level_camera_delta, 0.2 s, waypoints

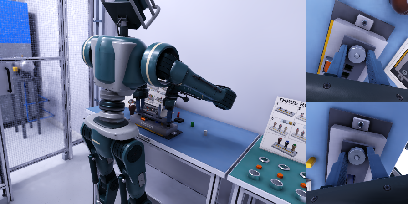R 128 452 1131, 0 100 0, -24 0 -97, 35. L -45 454 1274, 1 100 -1, 50 0 86, 34. Base. Camera 540, 2 30 95, 100 -8 0

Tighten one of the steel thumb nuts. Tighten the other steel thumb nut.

R498500501500406501500 L498498500499407501499
